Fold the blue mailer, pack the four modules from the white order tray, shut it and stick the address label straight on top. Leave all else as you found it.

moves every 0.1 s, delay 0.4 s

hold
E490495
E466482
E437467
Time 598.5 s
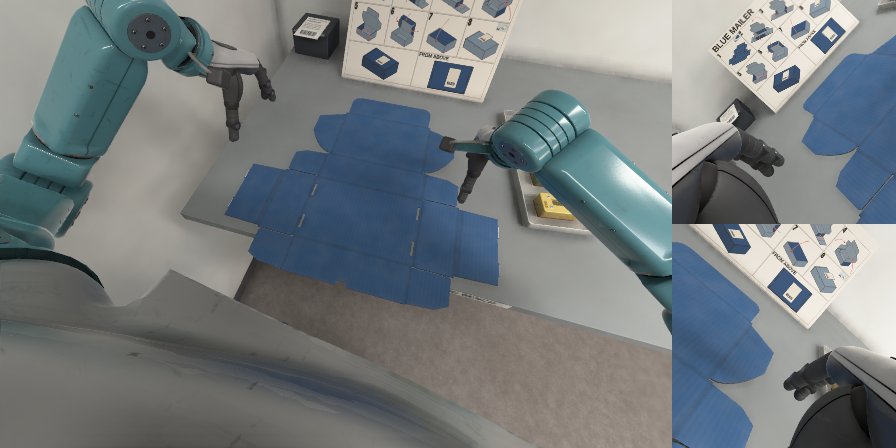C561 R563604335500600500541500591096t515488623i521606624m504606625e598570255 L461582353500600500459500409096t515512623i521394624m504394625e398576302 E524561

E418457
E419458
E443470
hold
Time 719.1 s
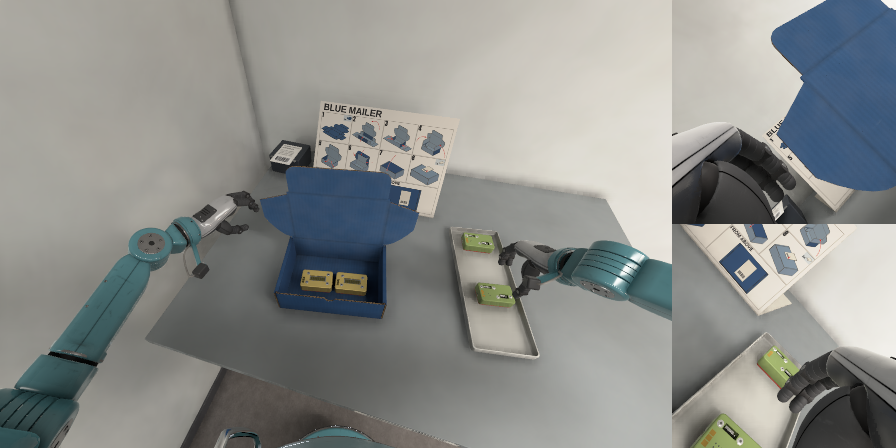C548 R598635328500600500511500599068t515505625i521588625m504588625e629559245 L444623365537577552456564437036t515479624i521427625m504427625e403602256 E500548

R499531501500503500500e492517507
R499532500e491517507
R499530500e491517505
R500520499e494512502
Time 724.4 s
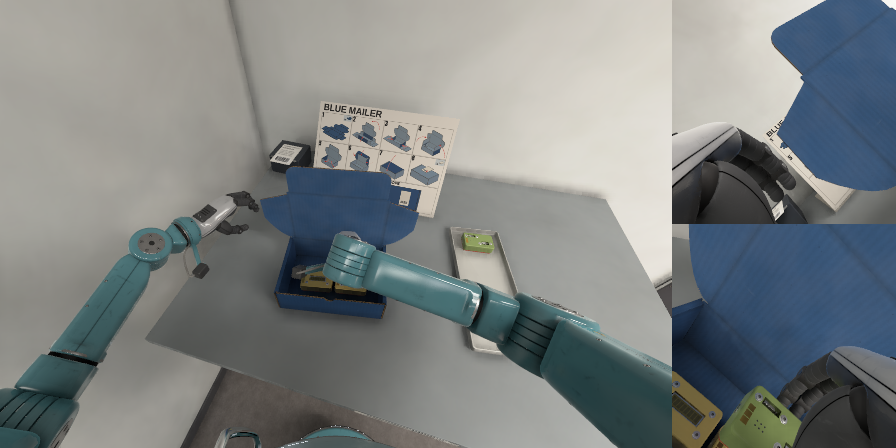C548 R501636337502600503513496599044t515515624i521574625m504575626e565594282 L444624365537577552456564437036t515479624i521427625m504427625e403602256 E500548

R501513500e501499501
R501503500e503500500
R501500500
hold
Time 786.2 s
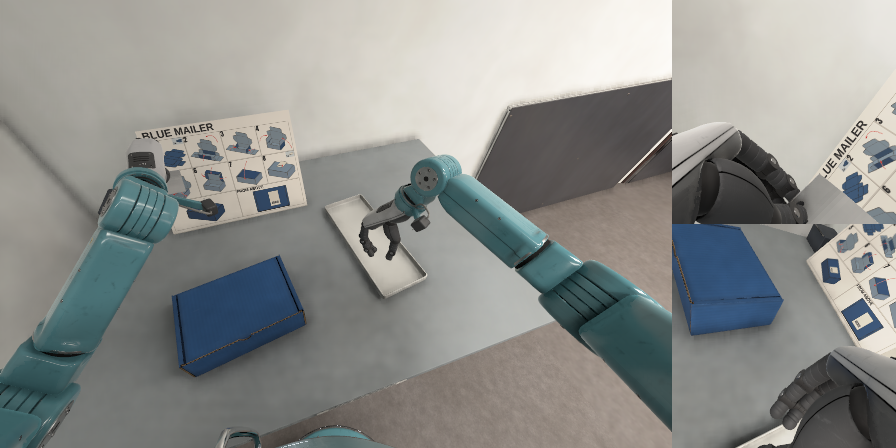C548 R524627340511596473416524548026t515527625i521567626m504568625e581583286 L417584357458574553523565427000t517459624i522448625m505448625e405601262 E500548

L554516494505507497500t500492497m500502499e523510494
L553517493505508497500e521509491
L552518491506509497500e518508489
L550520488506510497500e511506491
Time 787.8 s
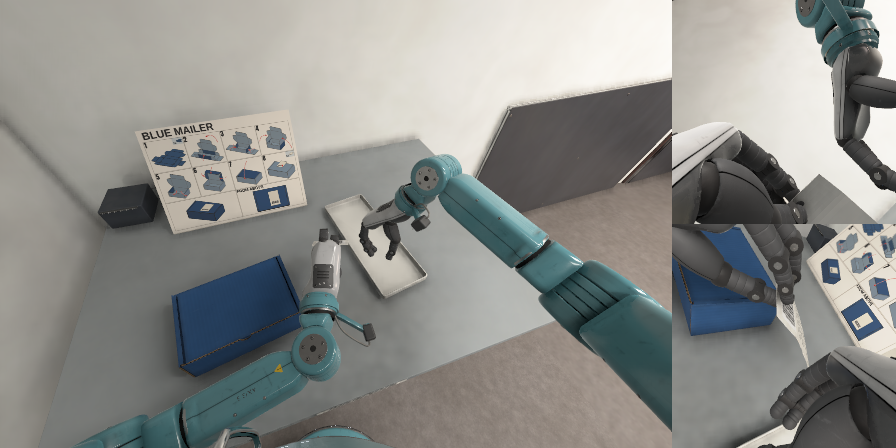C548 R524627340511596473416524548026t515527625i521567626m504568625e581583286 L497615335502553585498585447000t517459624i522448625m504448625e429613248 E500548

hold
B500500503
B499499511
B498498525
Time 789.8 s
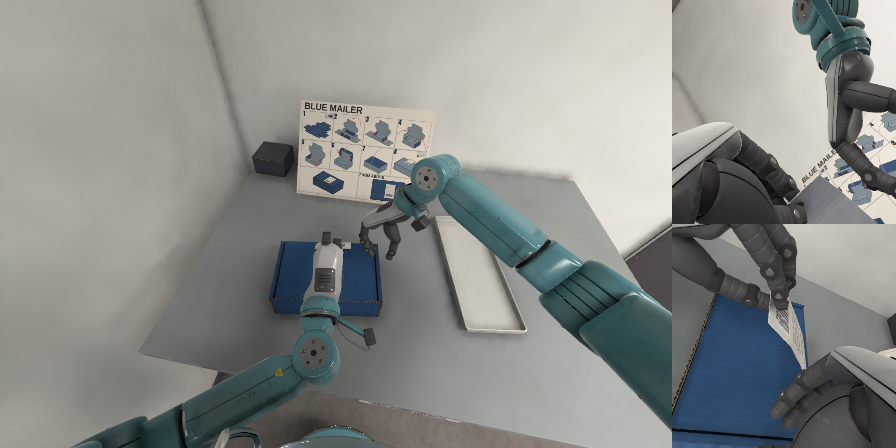C548 R524627340511596473416524548026t515527625i521567626m504568625e581583286 L497615335503553585498585447000t516460624i522448625m504448625e428613248 E500548

L502509499500500501500
L503517497500501503500
L503521496
L501521495499501501500
L500520493497500500500
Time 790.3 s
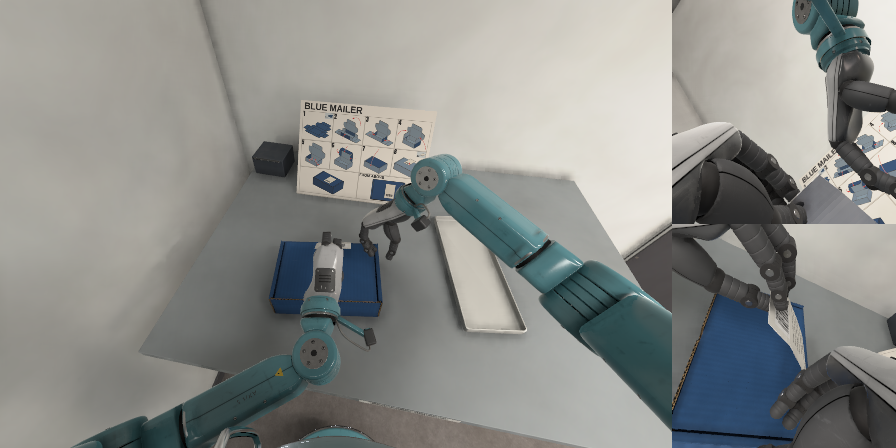C548 R524627340511596473416524548026t515527625i521567626m504568625e581583286 L497615335503553585498585447000t516460624i522448625m504448625e428613248 E500548

R497501500 L500518490496500500500
R483504499 L500518489495500500500
R467507499 L500518489494500500500
R458509499 L499519491493500500500
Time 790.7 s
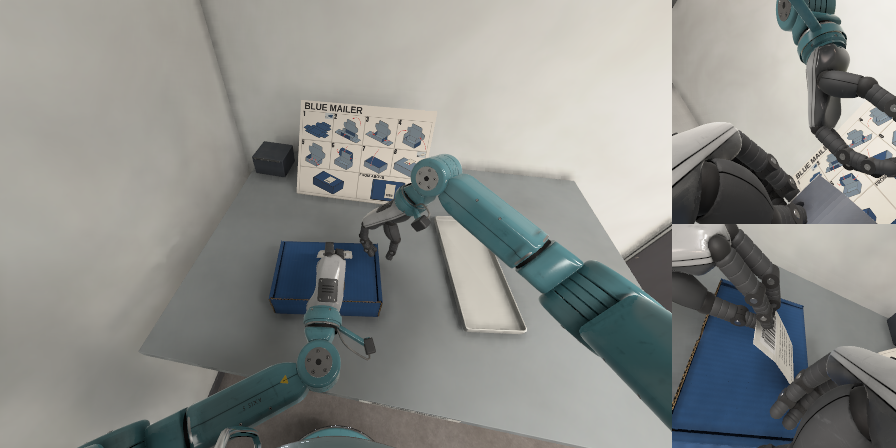C548 R524627340511596473416524548026t515527625i521567626m504568625e581583286 L498623333503554584495584447000t516460624i522448625m504448625e429613247 E500548

R458511499500501500500 L499518494493500501500
R467514497 L500512497
R478517495
R489519494 L500500499
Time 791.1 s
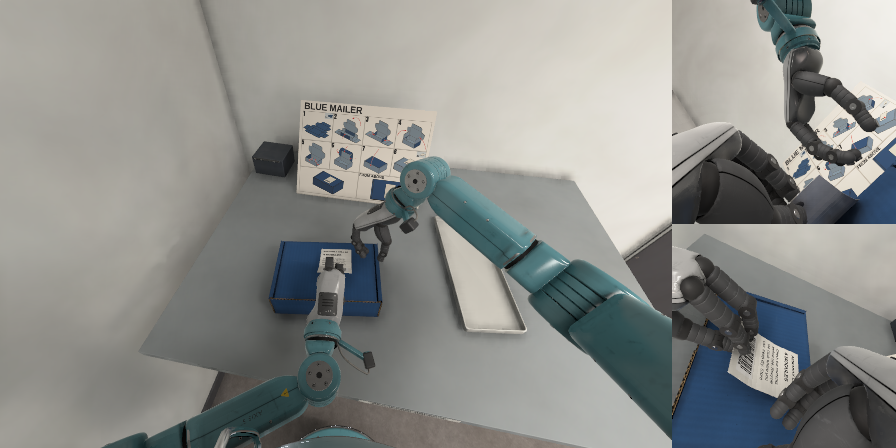C548 R517629340511596473416524548026t515527625i521567626m504568625e576584288 L497631329502559580495580441000t516460624i522448625m504448625e429614244 E500548

R496519495
R500513496
hold
Ri501503501m500504503
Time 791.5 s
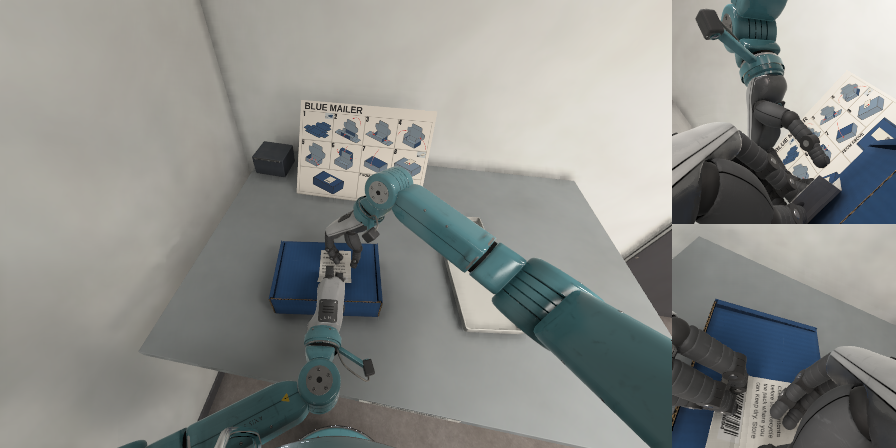C548 R503635339511595472416524549026t515527625i521567626m504568625e566586289 L497636327502564577494577436000t516460624i522448625m504448625e429614242 E500548

Ri501504501m500505503
hold
Ri501505501m499507504 Lt499496499i499503499m500501500
Ri501506501 Lt501500500i500501500m500501500
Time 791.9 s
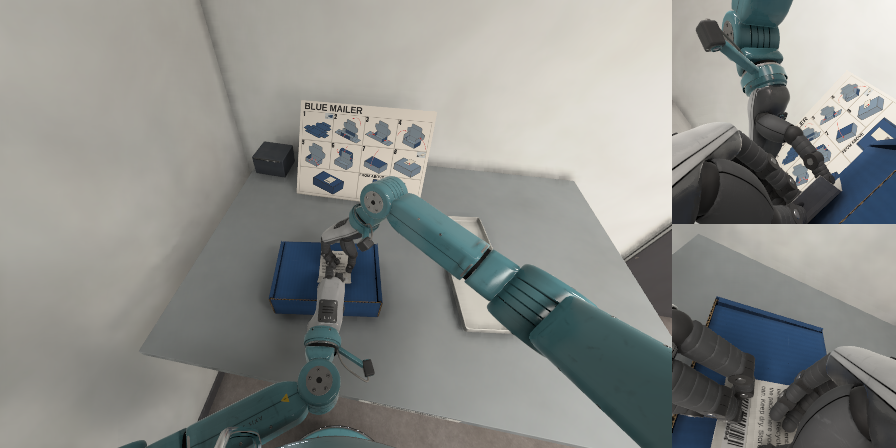C548 R501638338510596474416522549023t515527625i521565625m504564623e565587288 L497636327502564577494577436000t516460624i522448625m504448625e429614242 E500548

Rm499508504 Lt500501500i500499500m500499500
R503509497i500506501m500509504 Lt500502500i500498500m500498500
Ri500506501 Lt500502500i500497500m500497500
Rm500510505 Lt500503500i500496500m500496500
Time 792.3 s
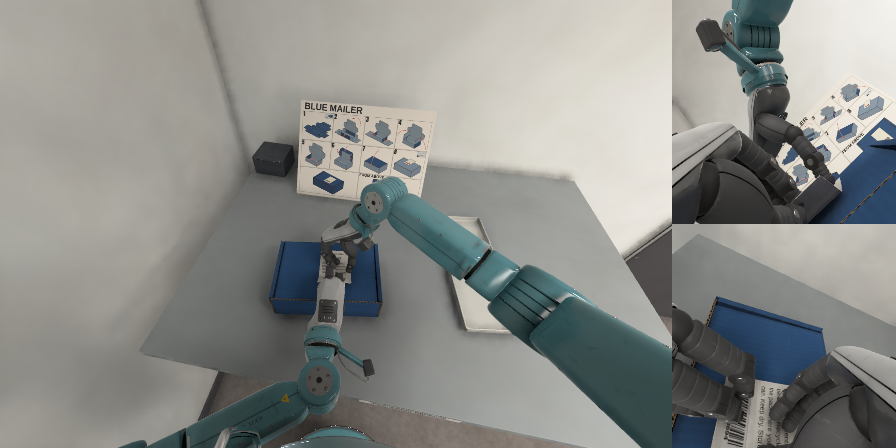C548 R501638338510596474416522549023t515527625i521565625m504564624e565587288 L497636327502564577494577436000t516460624i521448625m504448625e429614242 E500548

Ri500506502m500510505 Lt499509500i500491500m500490500
Ri500506502m500511505 Lt499510499i500491500
Rm500512505 Lt499509499
Ri500507501 Lt498506500
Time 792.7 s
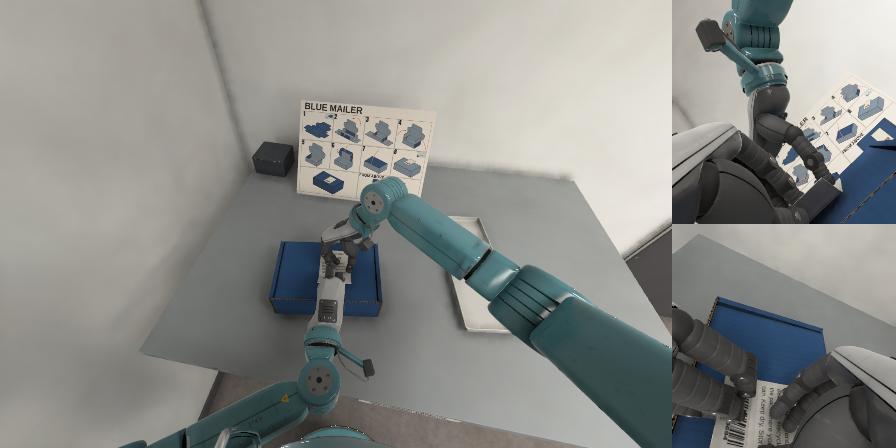C548 R501638339510596474416522549024t515527625i521566625m504565624e565587288 L497636327502564577494577436002t516463624i521446625m504446625e429614242 E500548

Rm500513505
L500500499
Rm500514505
hold
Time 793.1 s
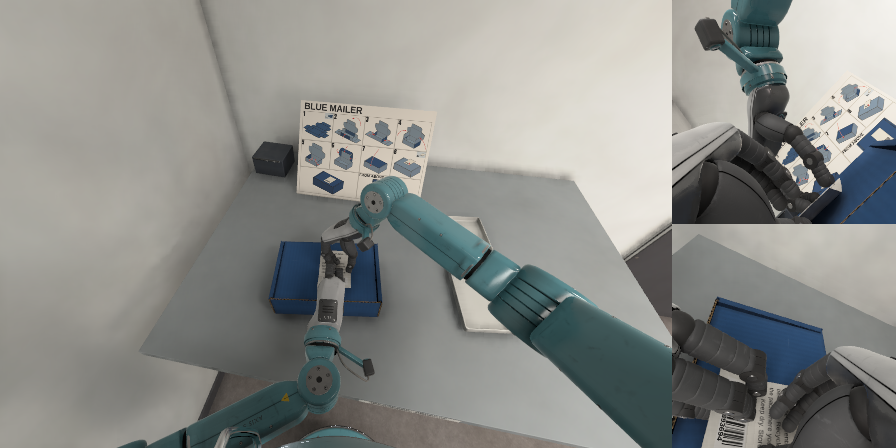C548 R501637338510596474416522549024t515527625i521567626m504565624e565587288 L497636327502564577494577436020t516472624i521437625m504437625e429614243 E500548

Rm500515505 Lt498501500
R502509497 L500501499
R502502497m500516505 L499500494t498500501
R501495499m500516505 L498499487
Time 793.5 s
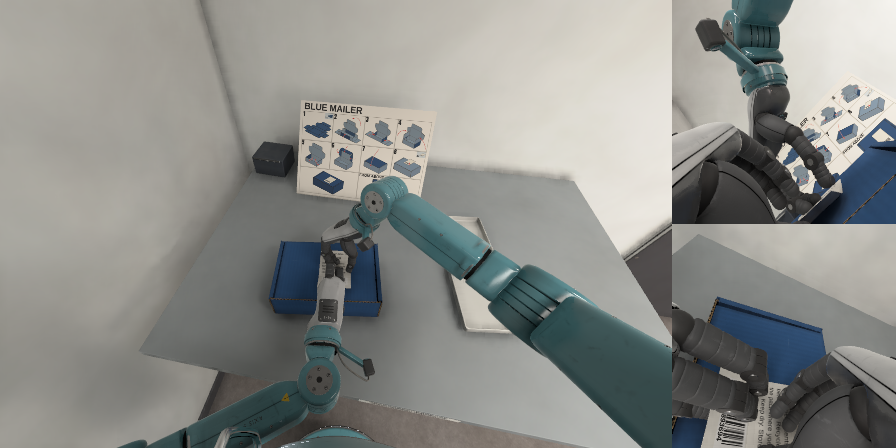C548 R501637339510596474416522549024t515527625i521568625m504565624e565587288 L497636327502564577494577436022t516474624i521436625m504437625e429614243 E500548

R501495513i500502500m500515504 L495498481
R501499527i500496499 L490497478t501498500e486499488
R501508523i500495499m500505501 L477494483t501496499e475496490
R501515510m499502500 L465491491e465493491
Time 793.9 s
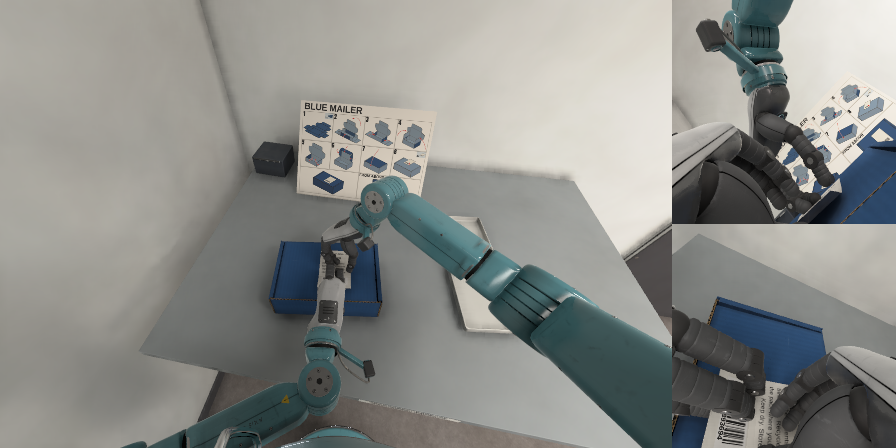C548 R502637338510596474416522549027t515527625i521571626m504567625e566587288 L497636326502564577494577436022t514474624i521436625m504437625e429614242 E500548

R503515502i500498500m499502501 L456490499t501498500e459489493
R505512500m498504502 L453490506e458486497
R506504500m498504503 L454490516e461484503
R506497496 L456490523e465483507
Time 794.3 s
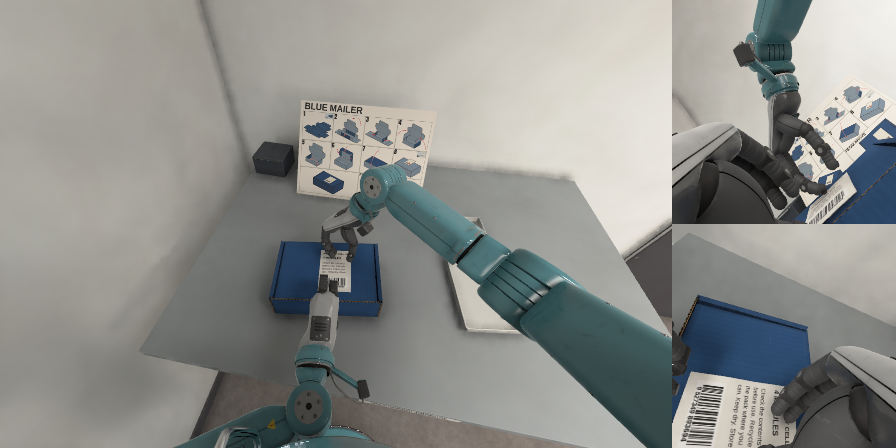C548 R502636345510596473416523549030t515526625i521570626m505575628e561583292 L492634318502564577494577436021t514472624i521436625m504437625e423613237 E500548

R504497479m498504502 L458490527e469482510
R501499460m499501501 L459491528e471482511
R499499450m500498499 L460492528e474481511
R499501453m501495498 L462492526e477481510
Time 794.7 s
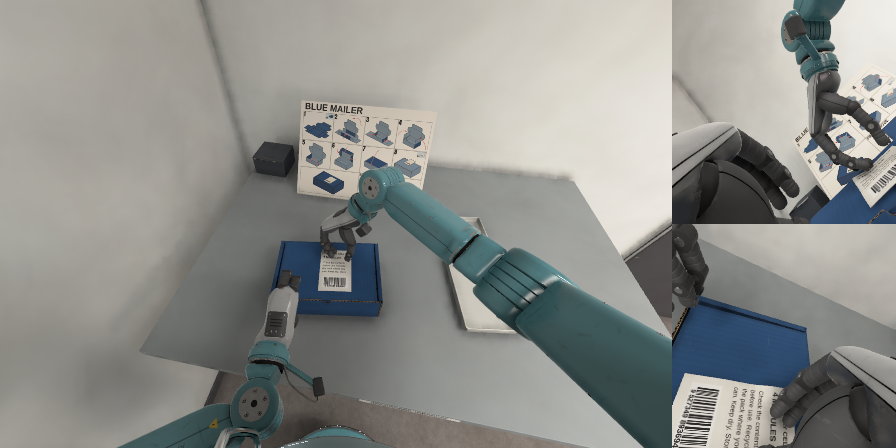C548 R501637346510596474415522549027t515526625i521568626m505570626e560583292 L474630320502564577494576436019t515470624i521436625m504437625e405608236 E500548

R499508470m501495498 L475495517
R500514489
R500511499m500498499
R502505499499500499500
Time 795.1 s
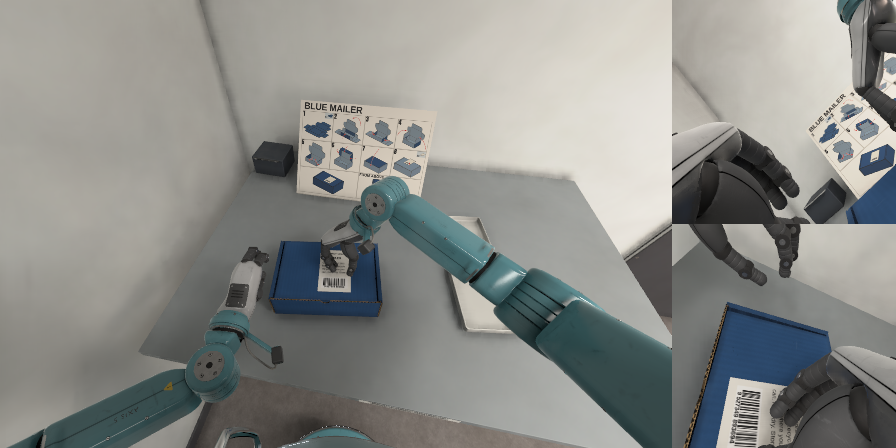C548 R502635332511596473416523549029t515526625i521568626m503573628e569589286 L456626331502564577494577436019t515470624i521436625m504437625e393600240 E500548

R503488499
R506471499m500503502
R515463500
R527469499 L500500500
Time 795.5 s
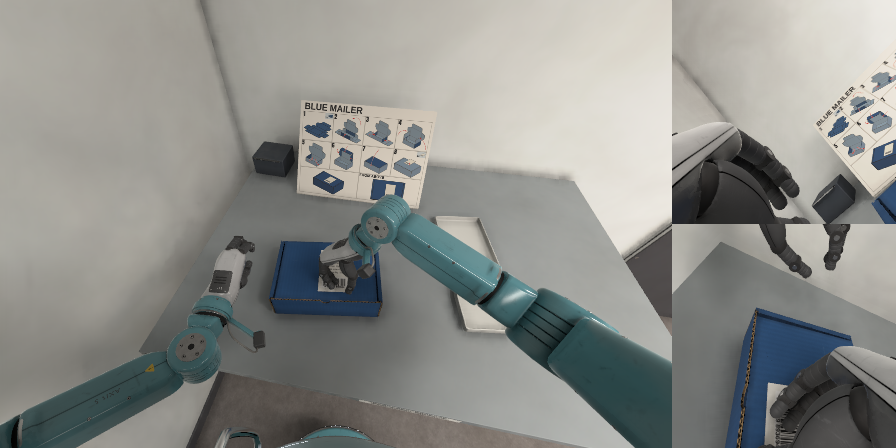C548 R501638325510596474416522549025t515526625i521567625m504565624e572592282 L450624336502564577494577436019t515470624i521436625m504437625e389597242 E500548

R536478499m500499500
R542485499
R544489498
R544490498
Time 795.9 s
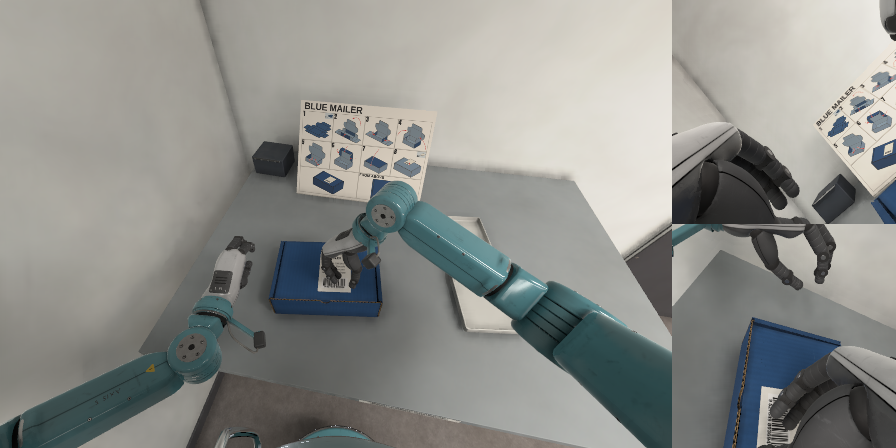C548 R504629324511596473416523549026t515527625i521567626m504568626e575590283 L450624336502564577494577436019t515470624i521436625m504437625e389597241 E500548

R544490498
R541490499
R526493499
R510498500
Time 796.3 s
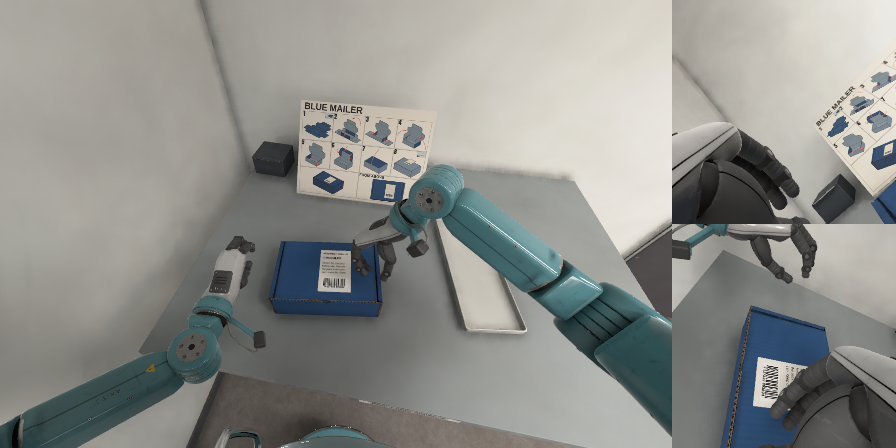C548 R520621324511596473416523549025t515527625i521567626m504567626e588587280 L450624336502564577494577436019t515470624i521436625m504437625e389597241 E500548

hold
hold
hold
hold
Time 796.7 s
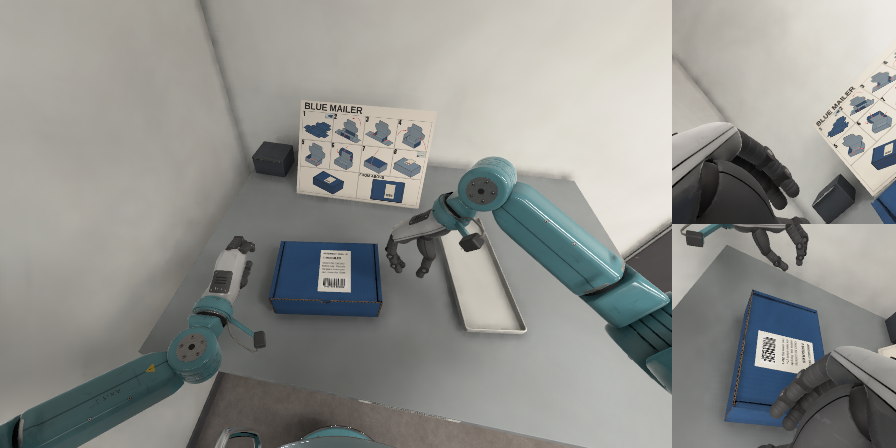C548 R536617323511596473416523549025t515527625i521567626m504567626e598584275 L450624336502564577494577436019t515470624i521436625m504437625e389597242 E500548

hold
L501500501
hold
hold
hold
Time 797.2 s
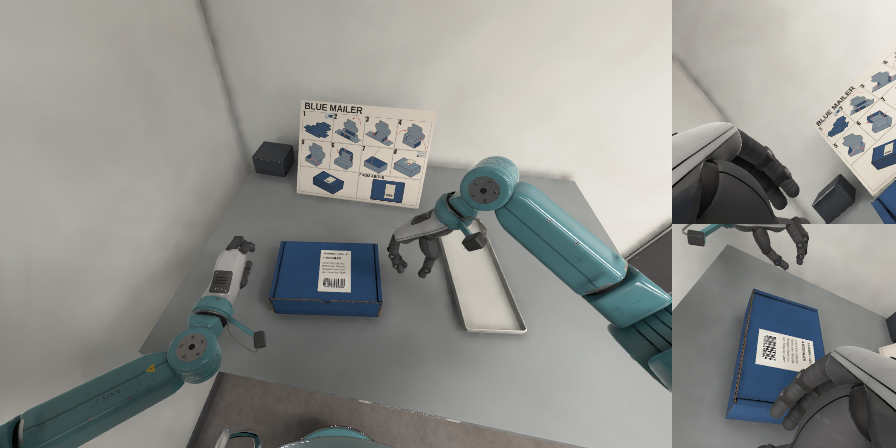C548 R536617323511596473416524549025t515527625i521567626m504567626e599584275 L450624336502564577494577436019t515470624i521436625m504437625e389597241 E500548

R506496494t500495500i500505500m500505500 L498492493t500506500i500494500m500494500
R511491489t500489500i500510500m500511500 L496484486t500512500i500488500m500488500
R515489486t500485500i500515500m500515500 L495480482t500516500i500484500m500484500
R514489486t500483500i500516500m500517500 L495480482t500517500i500483500m500483500
R514490487t500482500i500517500m500517500 L495481483t500518500i500483500m500483500
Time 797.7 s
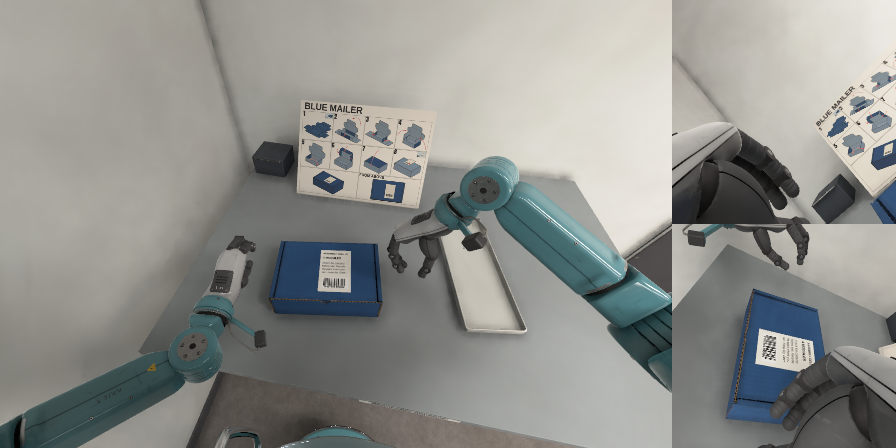C548 R536617323511596473416524549025t515527625i521567626m504567626e599584275 L450624336502564577494577436019t515470624i521436625m504437625e389597242 E500548

R514490487t500482500i500515500m500517500 L495482485t500518500i500483500m500483500
R514490487t500484499i500514500m500517500 L497488490t501515500i500485500m500482500
R513490488t500488498i500509499m500512499 Lt500514498i500489500m500485500
R509494492i500507498 Lt500509498
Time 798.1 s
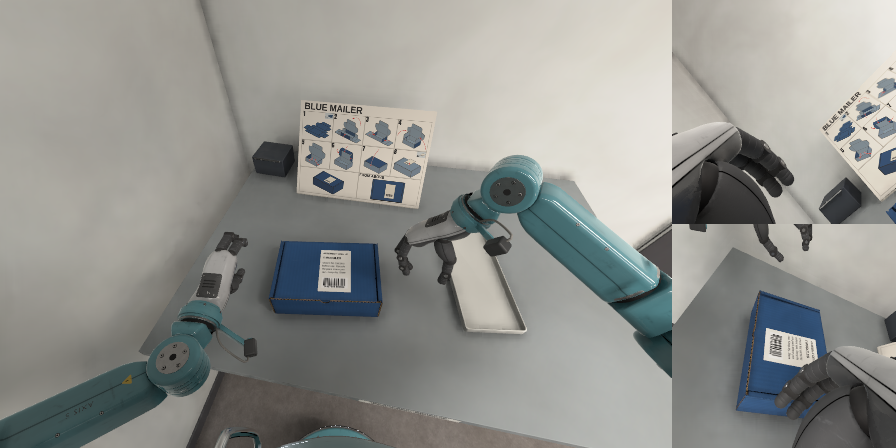C548 R542613318511596473416524549056t515512625i521583626m504583626e604582271 L449617329502564577494577436052t515486625i521419625m504420625e384593238 E500548

Rt500497499i500504499 Li500496499
hold
hold
hold
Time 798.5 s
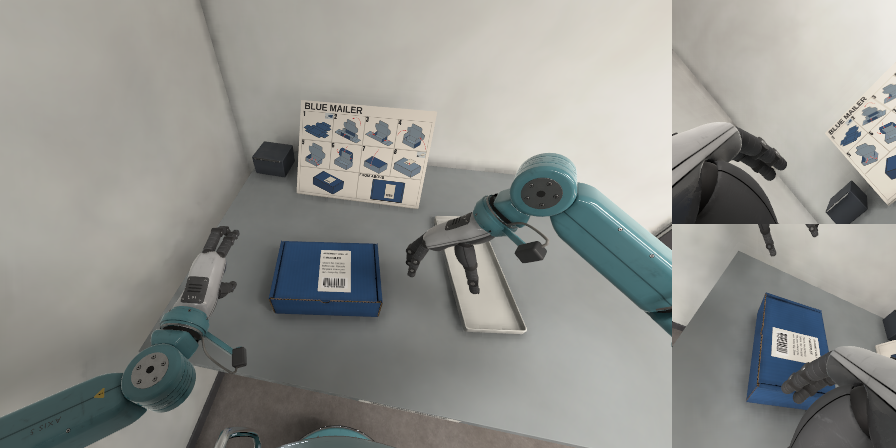C548 R547609312511596473416524549096t515491624i521602625m504604626e610579267 L447612325502564577494577436094t515507624i522398625m504397626e381590236 E500548

hold
hold
hold
hold
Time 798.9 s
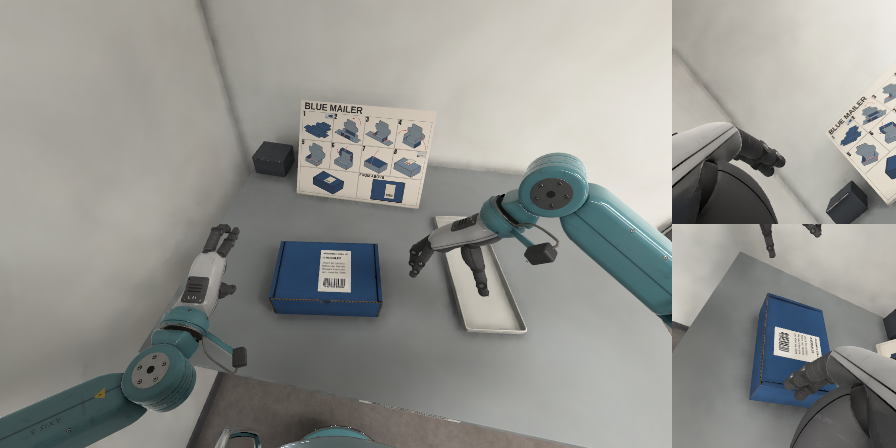C548 R548608311511596473416524549096t515488623i521606624m504606625e611579266 L447612325502564577494577436096t515512623i522396625m504394625e381590236 E500548

hold
hold
hold
hold
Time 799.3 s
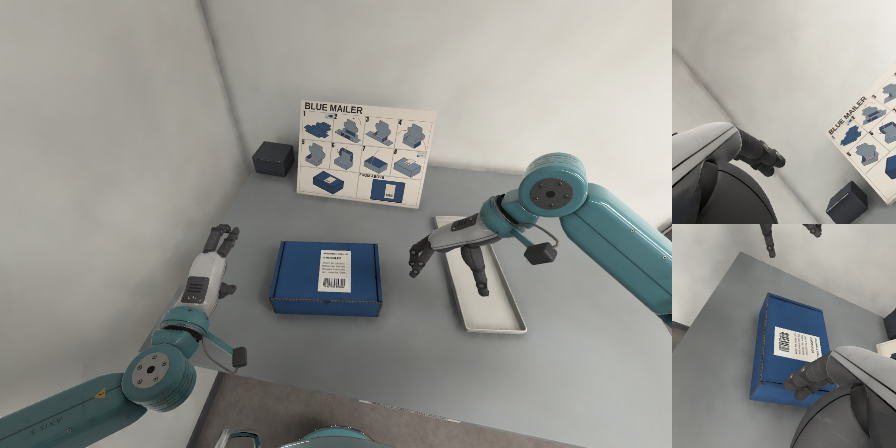C548 R548609311511596473416524549096t515488623i521606624m504606625e611579266 L447612325502564577494577436096t515512623i522396625m504394625e381590236 E500548

hold
hold
hold
hold
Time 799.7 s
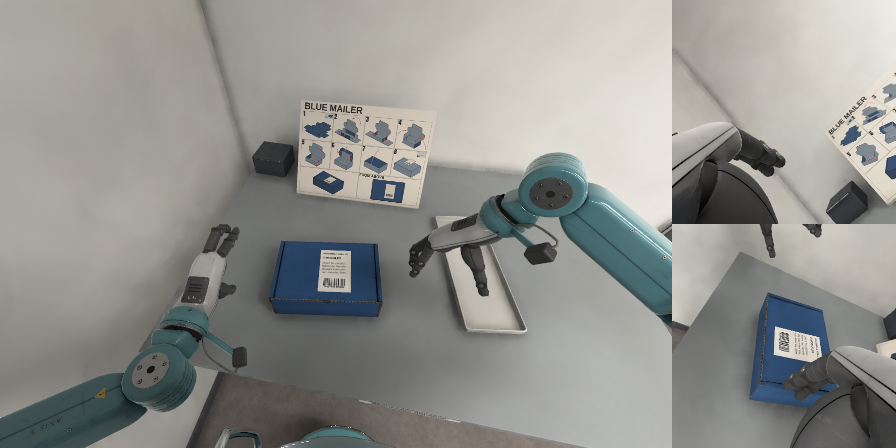C548 R548609311511596473416524549096t515488623i521606624m504606625e611579266 L447612325502564577494577436096t515512623i522396625m504394625e381590236 E500548

done
